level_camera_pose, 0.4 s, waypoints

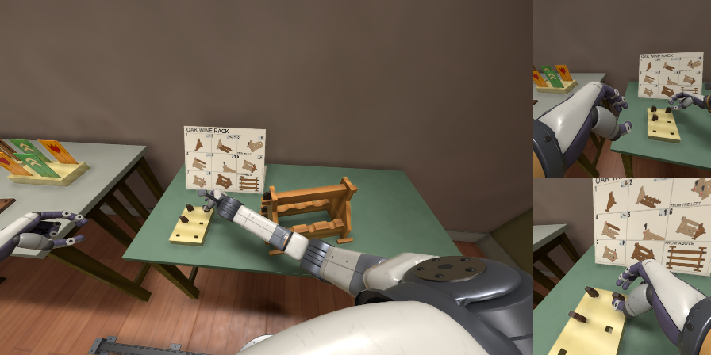R -260 621 477, -70 71 7, 9 -1 100, 26, tips 15 26 124, 24 67 125, 6 67 125, -10 40 66, -21 39 59. L -480 411 233, 44 79 42, 38 26 -89, 26, tips 15 -26 124, 23 -67 126, 6 -68 125, -10 -40 66, -21 -39 60. Base. Head -23 44. Camera 1493, 0 69 72, 100 0 0
R435655369430571507509499600026t500500500i500500500m500500500r500500500l500500500 L380603308544579542538526411026t500500500i500500500m500500500r500500500l500500500 B500500500 E500500

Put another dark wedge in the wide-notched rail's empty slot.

R433662370430572506508499600026 L380603308544579542538526411027l500501501 E501500
